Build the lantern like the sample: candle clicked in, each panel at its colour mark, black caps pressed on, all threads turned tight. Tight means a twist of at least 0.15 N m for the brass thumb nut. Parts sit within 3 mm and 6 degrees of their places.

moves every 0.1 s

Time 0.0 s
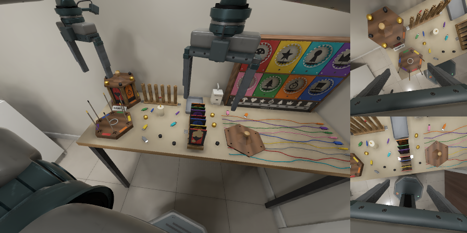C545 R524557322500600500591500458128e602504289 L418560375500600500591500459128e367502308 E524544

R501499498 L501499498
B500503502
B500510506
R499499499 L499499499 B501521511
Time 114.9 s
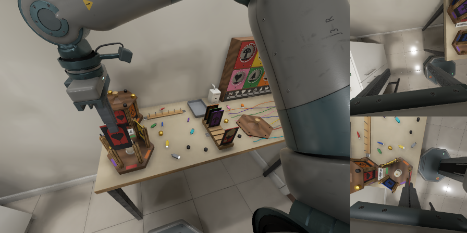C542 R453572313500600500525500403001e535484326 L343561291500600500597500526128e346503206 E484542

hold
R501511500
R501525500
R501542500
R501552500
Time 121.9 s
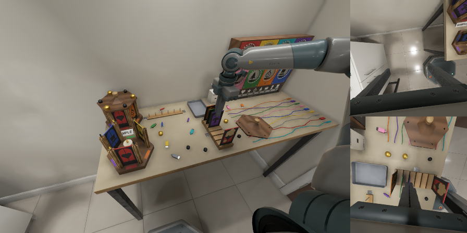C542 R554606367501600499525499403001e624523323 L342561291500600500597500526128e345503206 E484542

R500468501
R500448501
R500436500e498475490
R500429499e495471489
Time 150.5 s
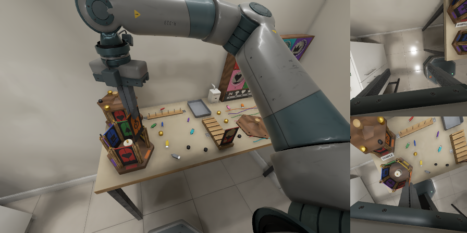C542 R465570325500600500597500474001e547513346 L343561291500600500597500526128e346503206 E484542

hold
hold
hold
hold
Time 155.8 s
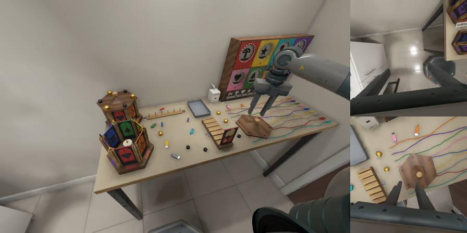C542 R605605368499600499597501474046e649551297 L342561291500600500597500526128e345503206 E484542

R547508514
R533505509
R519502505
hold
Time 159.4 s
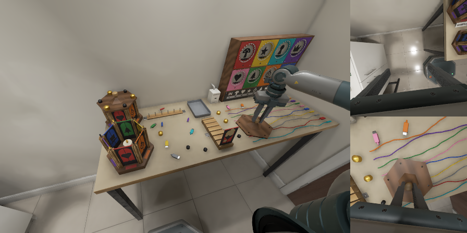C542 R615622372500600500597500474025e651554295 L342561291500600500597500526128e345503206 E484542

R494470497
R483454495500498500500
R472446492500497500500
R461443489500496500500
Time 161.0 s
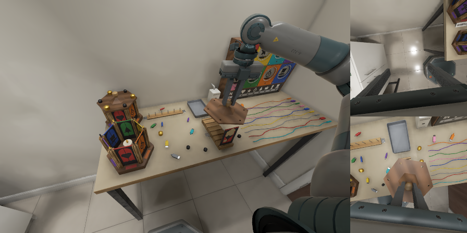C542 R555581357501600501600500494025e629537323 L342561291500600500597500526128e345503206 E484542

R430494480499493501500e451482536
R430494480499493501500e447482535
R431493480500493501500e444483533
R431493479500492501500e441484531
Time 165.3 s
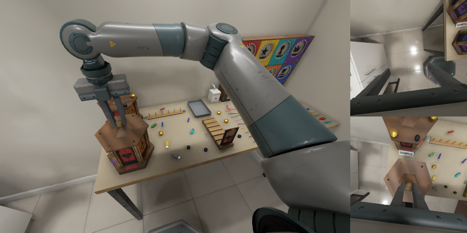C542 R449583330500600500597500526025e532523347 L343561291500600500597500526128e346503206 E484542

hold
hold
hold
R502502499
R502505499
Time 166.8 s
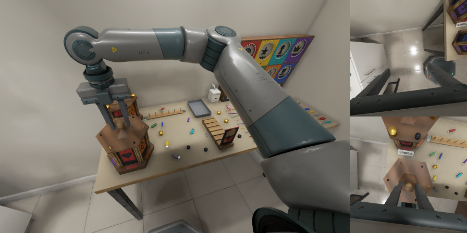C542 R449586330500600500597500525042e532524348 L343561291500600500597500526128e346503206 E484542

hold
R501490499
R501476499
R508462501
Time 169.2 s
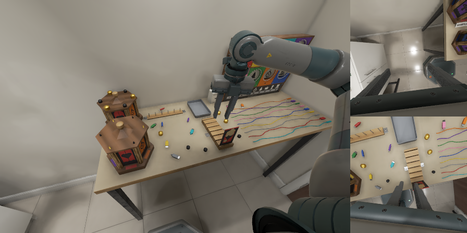C542 R551590346500600500599500487036e629539323 L342561291500600500597500526128e345503206 E484542

R570520511500508500500
R566527510500507500500
R560538509500507499500
R553546508500506499500
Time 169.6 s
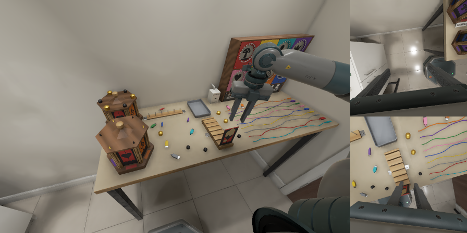C542 R571600349499600500598501479036e643546308 L342561291500600500597500526128e345503206 E484542

R547550507501505499500
R540546506501504499500
R531538504501503499500
R521526502
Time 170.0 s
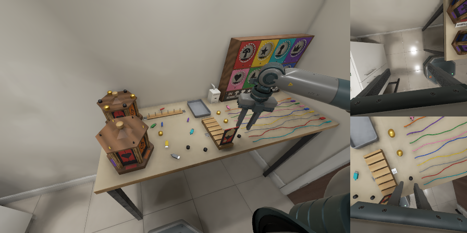C542 R584614351500600500597500475036e649552298 L342561291500600500597500526128e345503206 E484542

R512515501
hold
hold
hold
hold
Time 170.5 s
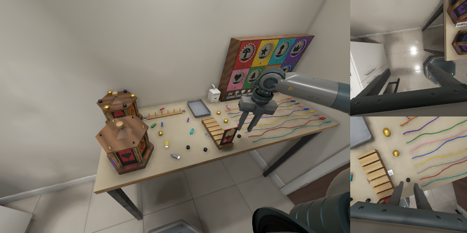C542 R586617351500600500597500475036e650553296 L342561291500600500597500526128e345503206 E484542

hold
hold
R499499499
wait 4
R500506501
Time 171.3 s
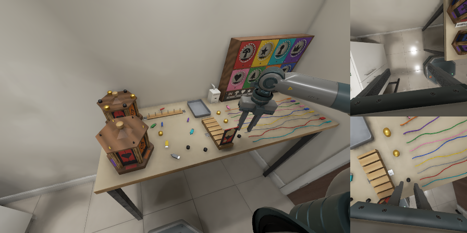C542 R586617351500600500597500475036e650553296 L342561291500600500597500526128e345503206 E484542

R500513502
R500519502
R500522501
R500524500
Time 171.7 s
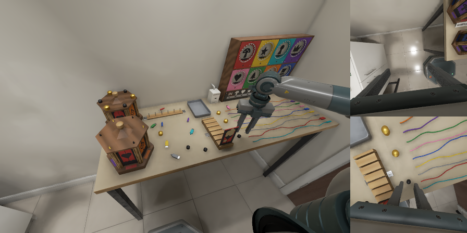C542 R585622352501600500597499475036e650554297 L342561291500600500597500526128e345503206 E484542

R500524500
R501520500
R501515499
R500510499
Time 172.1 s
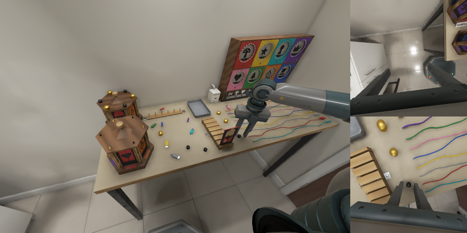C542 R585629352500600500597500475036e650555297 L342561291500600500597500526128e345503206 E484542

R500507499
hold
hold
hold
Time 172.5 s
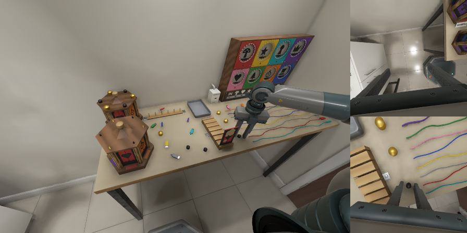C542 R585631352500600500597500475036e650556297 L342561291500600500597500526128e345503206 E484542

R500500499500501501464
hold
hold
R500499499500500500500
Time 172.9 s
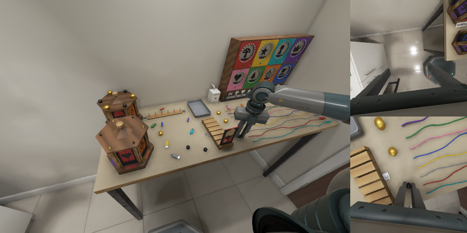C542 R585631352500600500597500474017e650556297 L342561291500600500597500526128e345503206 E484542

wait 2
R497484499
R491470499
R475461499e489489519 Le500500502
R457461498e480488533
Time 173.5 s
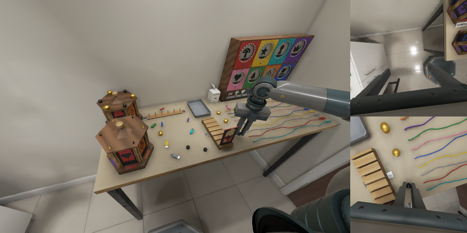C542 R583624352500600500597500474017e649555299 L342561291500600500597500526128e345503206 E484542

R442466497e470486545
R433472496e464488551
R429476496e457487554
R428478496e452487554
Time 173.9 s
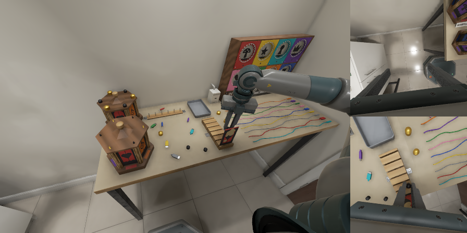C542 R563615352500600500597500474017e639550314 L342561291500600500597500526128e345503206 E484542

R428478495e448485552
R428478496e443483550
R428478496
R428479496
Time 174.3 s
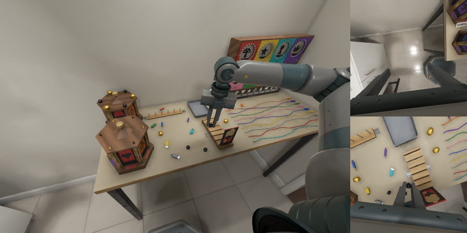C542 R540608352501600500597499474017e622545330 L342561291500600500597500526128e345503206 E484542

R427479495
R427479496
R427479495e429483532
R428479496e428482527
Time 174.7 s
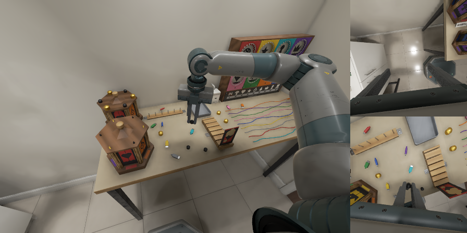C542 R517601351501600500597499474017e601540343 L342561291500600500597500526128e345503206 E484542

R428479496e429481522
R428479496e428483518
R428479496e428482513
R428479496
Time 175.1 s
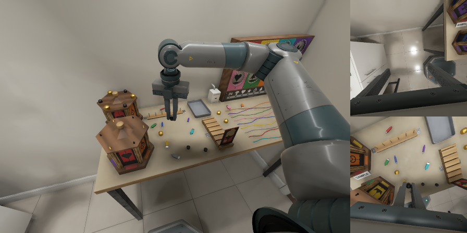C542 R493595350501600500597499474017e578534350 L343561291500600500597500526128e346503206 E484542

R428478496
R429479496
R431481496
R435483496
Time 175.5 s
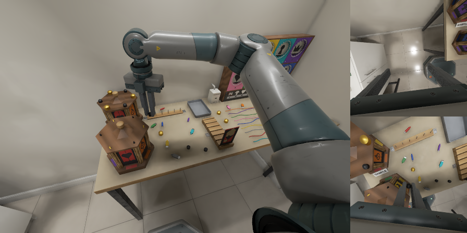C542 R471588350501600499597499474017e555529351 L343561291500600500597500526128e346503206 E484542

R445487496
R458491497
R474495498
hold
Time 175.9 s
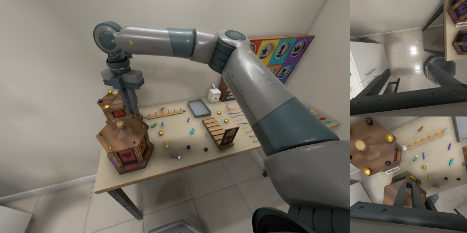C542 R455585349501600500597499474017e540527350 L343561291500600500597500526128e346503206 E484542

R496499499
hold
hold
hold
hold
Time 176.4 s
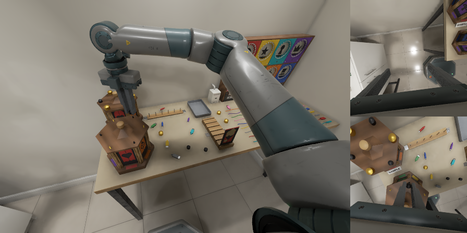C542 R454585349500600500597500474017e539527350 L343561291500600500597500526128e346503206 E484542

hold
R503499499
hold
hold
hold
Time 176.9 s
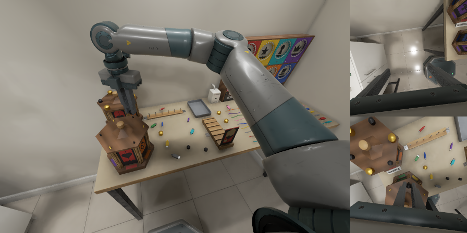C542 R454585349500600500597500474017e539527350 L343561291500600500597500526128e346503206 E484542

hold
R502503499
R502507499
R502512499
R502514499
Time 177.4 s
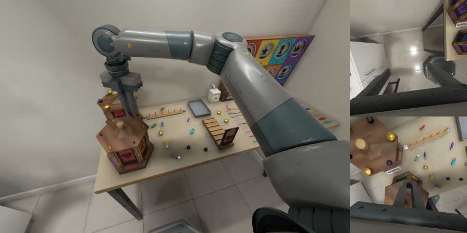C542 R454587349500600500597500474017e539528350 L343561291500600500597500526128e346503206 E484542

R501513500
R501511500
R501507499
hold
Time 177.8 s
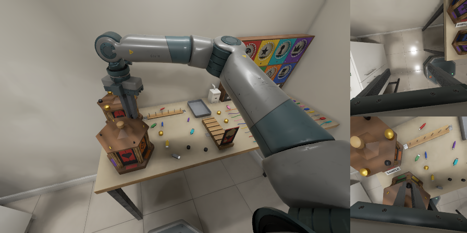C542 R454591349500600500597500474017e539531351 L343561291500600500597500526128e346503206 E484542

hold
R501504499
R501507499
R501510500
R501512500
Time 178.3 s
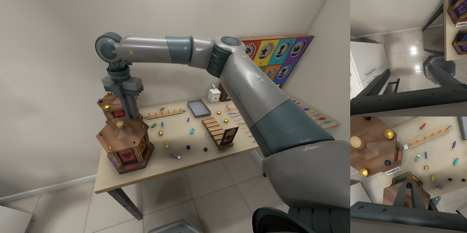C542 R454591350500600500597500474017e539531351 L343561291500600500597500526128e346503206 E484542

hold
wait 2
R502508500
R502505500
R502502500
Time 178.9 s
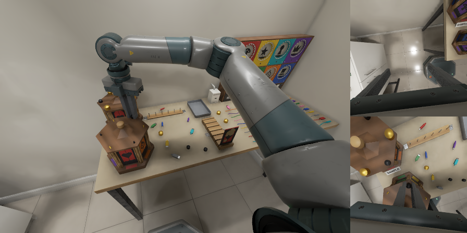C542 R454591350500600500597500474017e539531351 L343561291500600500597500526128e346503207 E484542

R502500500
R502499500
R502498500
hold
hold
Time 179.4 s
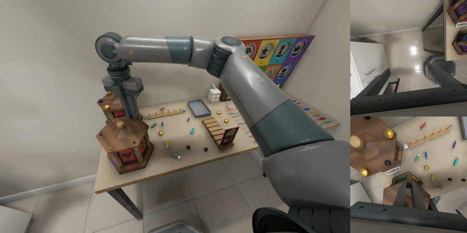C542 R454591349500600500597500474017e539531351 L343561291500600500597500526128e346503206 E484542

R501497500501500500511
hold
hold
R501499499
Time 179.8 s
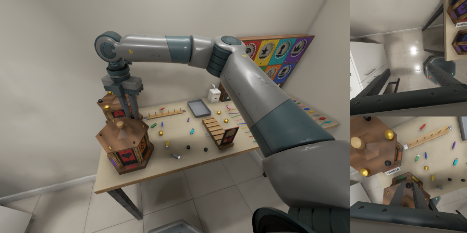C542 R454590349500600500597500474028e539531350 L343561291500600500597500526128e346503206 E484542

R501491499
R502477499e498485496
R509465497500501500500
R522459495500502500500
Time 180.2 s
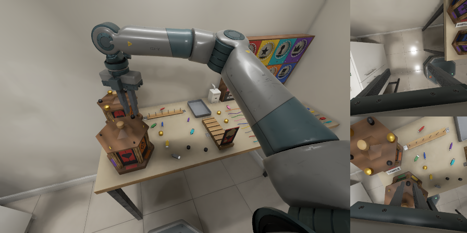C542 R455584349500600500596500474028e540527350 L343561290500600500597500526128e346503206 E484542

R537471492500504500500
R551493490500506500500
R561514488499507500500
R565526487499508500500
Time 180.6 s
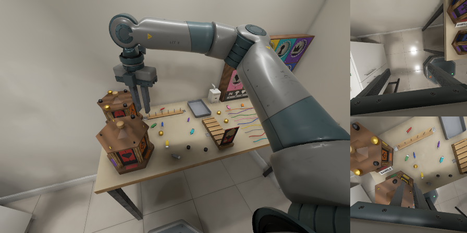C542 R471582346500600501595501468028e553524350 L343561291500600500597500526128e346503206 E484542

R566531486499508500508
R566533486499508500500e563517499
R566533485500508499500e563517496
R567534486500508499500
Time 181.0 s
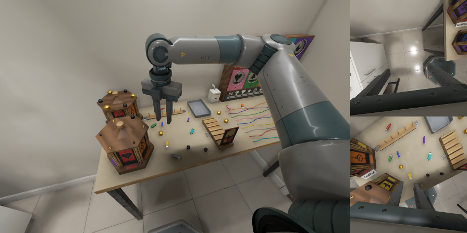C542 R491592341500600501591501459036e573530350 L343561291500600500597500526128e346503206 E484542

R567534486499508499500
R567534486499508500500
R566534486499508500500
R566534485500508500500e566522477
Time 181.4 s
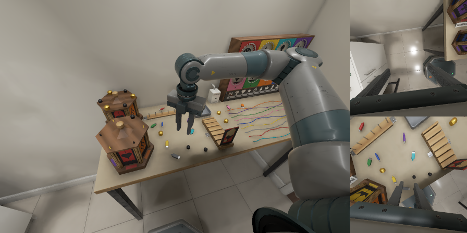C542 R512603337499600500587501451036e594537346 L343561291500600500597500526128e345503206 E484542

R564533486500507500500
R562531486500507499500
R555527488499506499500
R545522490499505499500
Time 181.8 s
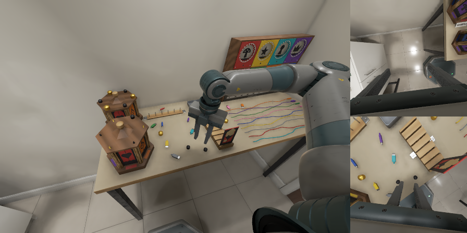C542 R530613333500600500584500445036e613544336 L342561291500600500597500526128e345503206 E484542

R532515493500504500500
R518509495
hold
R503501499
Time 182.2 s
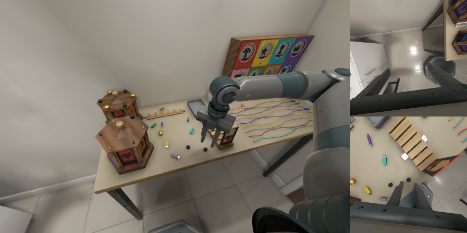C542 R536616332499600500582501443036e621548331 L342561291500600500597500526128e345503206 E484542

hold
hold
R501506501
R501513503
R501519502
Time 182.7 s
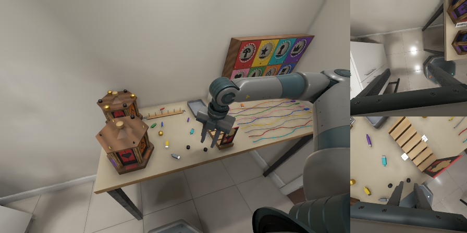C542 R536618332500600500582500443036e622549331 L342561291500600500597500526128e345503206 E484542

R501523501
R502524500
R501524500500500500500
R501520500e498509502
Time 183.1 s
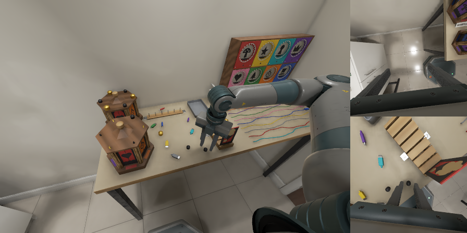C542 R537626333500600500582500443036e622553331 L342561291500600500597500526128e345503206 E484542

R501516499
R501511499
R501507499
R500504499
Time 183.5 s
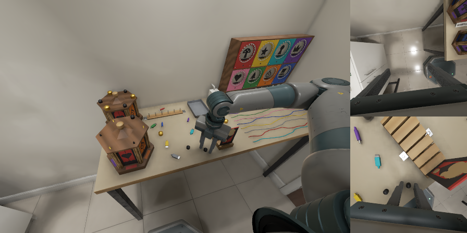C542 R537630332500600500582500443036e621555331 L342561291500600500597500526128e345503206 E484542

hold
hold
R501500499500500500464
hold
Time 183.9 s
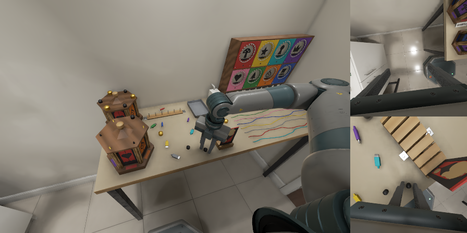C542 R537631332500600500582500443017e621555331 L342561291500600500597500526128e345503206 E484542

hold
hold
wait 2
R498485499
R493471498
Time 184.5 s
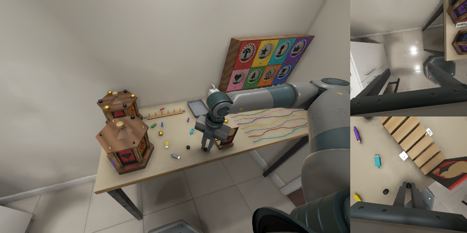C542 R536629332500600500582500443017e621555331 L342561291500600500597500526128e345503206 E484542

R479459495
R464455491e460473525
R451457487e446469531
R444460485
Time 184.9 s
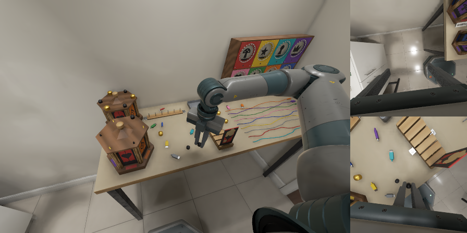C542 R525616330500600500582500443017e611547338 L342561291500600500597500526128e345503206 E484542

R440462484
R439463483
R439464483
R439465483e431471516
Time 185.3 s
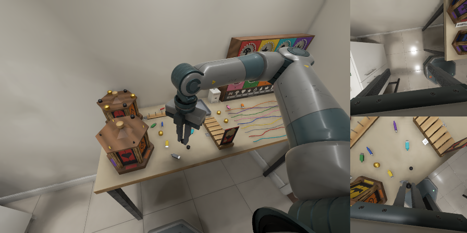C542 R505603326500600500582500443017e590537347 L343561291500600500597500526128e346503206 E484542

R439465484e429469510
R439464484
R439465484
R439467483
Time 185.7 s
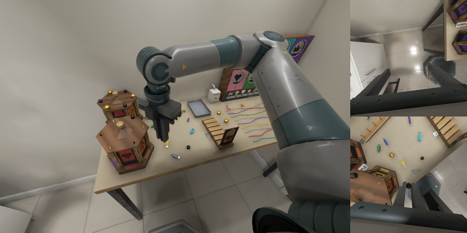C542 R486593321501600500582499443017e567528350 L343561291500600500597500526128e346503206 E484542

R439471483
R442477484
R451484487e448486492
R462490490
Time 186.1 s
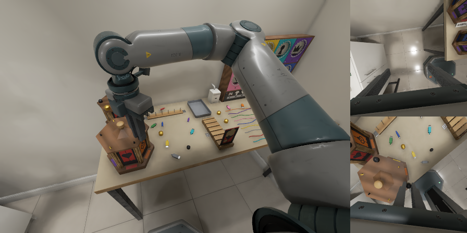C542 R468586317501600500582499443017e548522349 L343561291500600500597500526128e346503206 E484542

R477494493
R489497496
hold
hold
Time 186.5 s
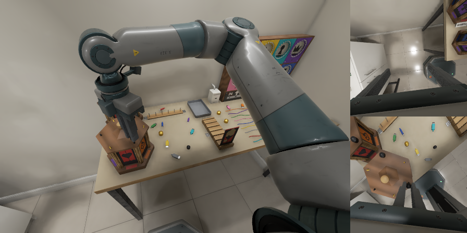C542 R463585316500600500582500443017e542520348 L343561291500600500597500526128e346503206 E484542

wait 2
R501503499
R502507499
R502512499
R502514499
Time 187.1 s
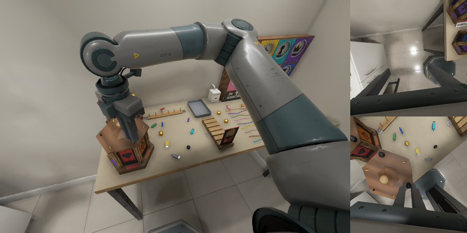C542 R463587316500600500582500443017e542521348 L343561291500600500597500526128e346503206 E484542

R501513499
R501511499
R501507499
hold
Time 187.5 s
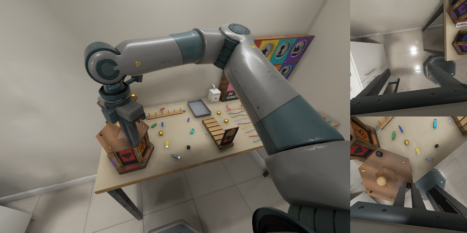C542 R463591316500600500582500443017e541524349 L343561291500600500597500526128e346503206 E484542

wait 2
R501505499
R501508499
R501510499
R501512499
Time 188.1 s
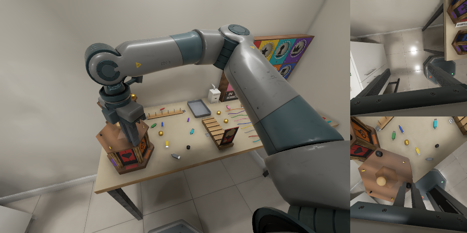C542 R463591316500600500582501443017e541524349 L343561291500600500597500526128e346503206 E484542

hold
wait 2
R501508499
R501505499
R501503499
